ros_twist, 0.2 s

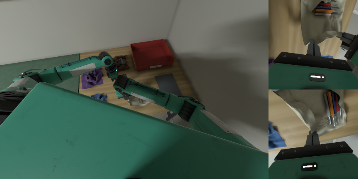R 385 154 89, 6 -12 -99, 49 -86 13, 2. L 472 254 117, -8 -32 -94, -84 -48 24, 2. Base. Head 18 62. Camera 116 23 779, 44 14 -88, 31 -95 0

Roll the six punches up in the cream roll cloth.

right_twist: {linear: {x: -0.011, y: 0.040, z: -0.038}, angular: {x: -0.06, y: -0.04, z: 0.00}}
right_gripper: {position: 0.000}
left_twist: {linear: {x: -0.016, y: 0.038, z: -0.045}, angular: {x: -0.09, y: -0.07, z: 0.03}}
left_gripper: {position: 0.003}
cmd_vel: {linear: {x: 0.000, y: 0.000}, angular: {z: 0.00}}
head: {pan: 0.00, tilt: 0.00}
